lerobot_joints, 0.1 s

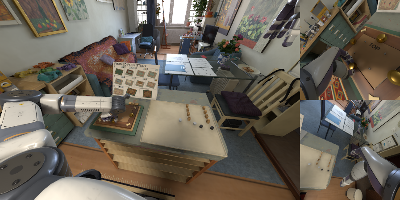R joints 125 30 -80 74 -94 98 -137, 591 -160 543, 0 0 -100, 100 0 0, 96, tips 15 -12 123, 21 106 124, 4 106 125, -13 107 122, -28 104 102. L joints 74 75 -96 123 51 -103 141, 399 431 61, 1 0 -100, 0 -100 0, 20, tips 15 -27 124, 24 -62 125, 6 -62 125, -10 -40 66, -22 -40 59. Torso joints 719. Base. Head 25 41. Camera 126 36 598, 68 32 -66, 42 -91 0
{"right_j1.pos": 125.2, "right_j2.pos": 30.1, "right_j3.pos": -80.5, "right_j4.pos": 73.8, "right_j5.pos": -93.9, "right_j6.pos": 97.8, "right_j7.pos": -136.7, "right_grip.pos": 100, "right_thumb_x.pos": 14.9, "right_thumb_y.pos": -12.0, "right_thumb_z.pos": 123.1, "right_index_x.pos": 21.1, "right_index_y.pos": 105.6, "right_index_z.pos": 124.2, "right_middle_x.pos": 4.0, "right_middle_y.pos": 106.3, "right_middle_z.pos": 125.3, "right_ring_x.pos": -12.5, "right_ring_y.pos": 106.7, "right_ring_z.pos": 121.6, "right_little_x.pos": -28.1, "right_little_y.pos": 104.4, "right_little_z.pos": 102.2, "left_j1.pos": 74.3, "left_j2.pos": 75.2, "left_j3.pos": -96.4, "left_j4.pos": 122.8, "left_j5.pos": 50.9, "left_j6.pos": -103.1, "left_j7.pos": 141.0, "left_grip.pos": 21, "left_thumb_x.pos": 14.7, "left_thumb_y.pos": -26.9, "left_thumb_z.pos": 124.3, "left_index_x.pos": 23.9, "left_index_y.pos": -61.6, "left_index_z.pos": 125.4, "left_middle_x.pos": 6.0, "left_middle_y.pos": -62.4, "left_middle_z.pos": 125.4, "left_ring_x.pos": -10.0, "left_ring_y.pos": -40.4, "left_ring_z.pos": 65.7, "left_little_x.pos": -21.6, "left_little_y.pos": -39.6, "left_little_z.pos": 59.1, "t1.pos": 719.1, "forward.pos": 0.0, "left.pos": 0.0, "turn_left.pos": 0.0, "pan.pos": 24.8, "tilt.pos": 41.3}

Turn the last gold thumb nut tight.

{"right_j1.pos": 125.2, "right_j2.pos": 30.2, "right_j3.pos": -80.5, "right_j4.pos": 73.9, "right_j5.pos": -93.9, "right_j6.pos": 97.8, "right_j7.pos": -136.7, "right_grip.pos": 100, "right_thumb_x.pos": 14.9, "right_thumb_y.pos": -12.0, "right_thumb_z.pos": 123.1, "right_index_x.pos": 21.1, "right_index_y.pos": 105.6, "right_index_z.pos": 124.3, "right_middle_x.pos": 3.9, "right_middle_y.pos": 106.3, "right_middle_z.pos": 125.3, "right_ring_x.pos": -12.6, "right_ring_y.pos": 106.7, "right_ring_z.pos": 121.6, "right_little_x.pos": -28.1, "right_little_y.pos": 104.3, "right_little_z.pos": 102.2, "left_j1.pos": 74.3, "left_j2.pos": 75.0, "left_j3.pos": -96.4, "left_j4.pos": 122.8, "left_j5.pos": 51.2, "left_j6.pos": -103.2, "left_j7.pos": 140.8, "left_grip.pos": 3, "left_thumb_x.pos": 15.7, "left_thumb_y.pos": -40.9, "left_thumb_z.pos": 121.3, "left_index_x.pos": 22.9, "left_index_y.pos": -57.6, "left_index_z.pos": 124.4, "left_middle_x.pos": 6.0, "left_middle_y.pos": -57.4, "left_middle_z.pos": 123.4, "left_ring_x.pos": -10.0, "left_ring_y.pos": -40.4, "left_ring_z.pos": 62.7, "left_little_x.pos": -20.6, "left_little_y.pos": -39.6, "left_little_z.pos": 56.1, "t1.pos": 719.0, "forward.pos": -0.1, "left.pos": 0.1, "turn_left.pos": 0.0, "pan.pos": 24.8, "tilt.pos": 41.2}
